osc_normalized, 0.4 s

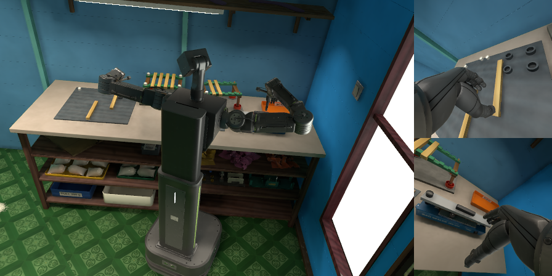R 451 -300 276, 0 0 -100, 100 0 0, 81, tips 13 -10 103, 18 89 104, 3 90 105, -11 90 102, -24 88 86. L 363 714 127, 2 0 -100, -47 -88 -1, 43, tips 13 -12 104, 18 -67 105, 3 -67 105, -11 -68 102, -23 -69 92. Base. Camera -1191 -472 1184, 77 25 -59, 36 -93 8

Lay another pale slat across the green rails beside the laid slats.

[0.000, 0.000, 0.000, 0.000, 0.000, 0.000, -1.00, 0.000, 0.000, 0.000, 0.000, 0.000, 0.000, 0.000, 0.000, 0.000, 0.000, 0.000, 0.000, 0.000, 0.000, 0.000, -0.235, 0.231, -0.130, -0.009, 0.018, 0.458, -0.07, 0.000, 0.000, 0.000, 0.000, 0.000, 0.000, 0.000, 0.000, 0.000, 0.000, 0.000, 0.000, 0.000, 0.000, 0.000, 0.000, 0.000, 0.000]
